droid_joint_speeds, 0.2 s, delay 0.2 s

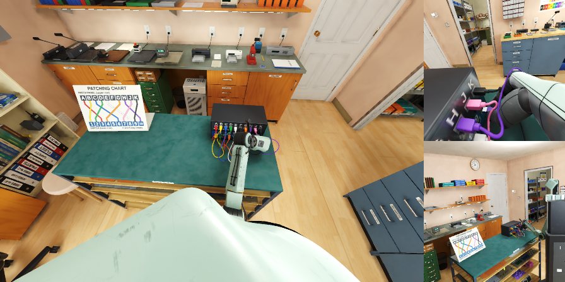R joints -47 16 103 -33 -83 101, 588 382 923, 40 52 -76, 71 -70 -11, 1, tips 19 42 148, 21 71 150, 9 54 78, -14 51 69. Torso joints 633. Base. Head 59 52. Camera 69 64 1606, 32 53 -79, 86 -51 0

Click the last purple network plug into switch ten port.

[0.00, 0.02, -0.04, 0.00, 0.01, 0.01, 1.00, 0.000, 0.000, 0.000, 0.000, 0.000, 0.000, 0.000, 0.000, 0.000, 0.000, 0.000, 0.000, 0.000, 0.000, 0.000, 0.00, 0.00, 0.00]
